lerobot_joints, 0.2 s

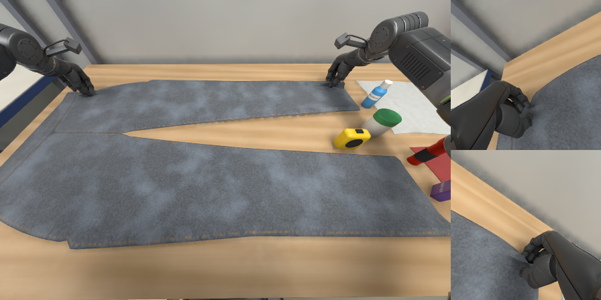R joints 111 41 -85 49 76 -61 18, 765 -404 14, 0 -1 -100, 99 -14 0, 11, tips 16 39 121, 21 64 124, 4 67 124, -12 67 122, -28 69 109. L joints 121 55 -102 61 79 -59 32, 706 494 15, 0 0 -100, -93 -37 0, 10, tips 16 -41 120, 21 -64 124, 4 -67 124, -12 -68 122, -28 -69 109. Torso joints 101. Base. Head 0 38. Camera 231 0 349, 56 0 -83, 0 -100 0
{"right_j1.pos": 111.2, "right_j2.pos": 41.1, "right_j3.pos": -85.3, "right_j4.pos": 48.8, "right_j5.pos": 76.2, "right_j6.pos": -61.4, "right_j7.pos": 17.9, "right_grip.pos": 12, "right_thumb_x.pos": 16.3, "right_thumb_y.pos": 39.1, "right_thumb_z.pos": 120.6, "right_index_x.pos": 20.9, "right_index_y.pos": 63.8, "right_index_z.pos": 123.6, "right_middle_x.pos": 4.2, "right_middle_y.pos": 67.3, "right_middle_z.pos": 123.9, "right_ring_x.pos": -12.4, "right_ring_y.pos": 66.9, "right_ring_z.pos": 121.8, "right_little_x.pos": -27.7, "right_little_y.pos": 68.6, "right_little_z.pos": 109.1, "left_j1.pos": 120.5, "left_j2.pos": 54.5, "left_j3.pos": -102.4, "left_j4.pos": 60.8, "left_j5.pos": 78.7, "left_j6.pos": -59.5, "left_j7.pos": 32.4, "left_grip.pos": 10, "left_thumb_x.pos": 16.4, "left_thumb_y.pos": -40.6, "left_thumb_z.pos": 120.2, "left_index_x.pos": 21.1, "left_index_y.pos": -64.4, "left_index_z.pos": 123.7, "left_middle_x.pos": 4.3, "left_middle_y.pos": -66.8, "left_middle_z.pos": 123.7, "left_ring_x.pos": -12.4, "left_ring_y.pos": -67.8, "left_ring_z.pos": 121.7, "left_little_x.pos": -27.9, "left_little_y.pos": -69.1, "left_little_z.pos": 109.1, "t1.pos": 101.1, "forward.pos": 0.0, "left.pos": 0.0, "turn_left.pos": 0.0, "pan.pos": 0.1, "tilt.pos": 38.1}

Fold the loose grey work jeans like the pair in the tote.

{"right_j1.pos": 111.1, "right_j2.pos": 41.1, "right_j3.pos": -85.3, "right_j4.pos": 48.7, "right_j5.pos": 76.3, "right_j6.pos": -61.4, "right_j7.pos": 17.8, "right_grip.pos": 33, "right_thumb_x.pos": 15.3, "right_thumb_y.pos": 22.9, "right_thumb_z.pos": 124.2, "right_index_x.pos": 20.9, "right_index_y.pos": 71.5, "right_index_z.pos": 125.2, "right_middle_x.pos": 4.2, "right_middle_y.pos": 71.8, "right_middle_z.pos": 125.3, "right_ring_x.pos": -12.4, "right_ring_y.pos": 72.6, "right_ring_z.pos": 121.8, "right_little_x.pos": -27.8, "right_little_y.pos": 74.5, "right_little_z.pos": 109.2, "left_j1.pos": 120.4, "left_j2.pos": 54.6, "left_j3.pos": -102.4, "left_j4.pos": 60.8, "left_j5.pos": 78.7, "left_j6.pos": -59.5, "left_j7.pos": 32.4, "left_grip.pos": 32, "left_thumb_x.pos": 15.3, "left_thumb_y.pos": -22.9, "left_thumb_z.pos": 124.2, "left_index_x.pos": 21.1, "left_index_y.pos": -71.5, "left_index_z.pos": 125.2, "left_middle_x.pos": 4.3, "left_middle_y.pos": -71.9, "left_middle_z.pos": 125.2, "left_ring_x.pos": -12.5, "left_ring_y.pos": -72.4, "left_ring_z.pos": 121.7, "left_little_x.pos": -27.9, "left_little_y.pos": -74.4, "left_little_z.pos": 109.1, "t1.pos": 100.8, "forward.pos": -0.1, "left.pos": 0.0, "turn_left.pos": 0.0, "pan.pos": 0.2, "tilt.pos": 38.0}
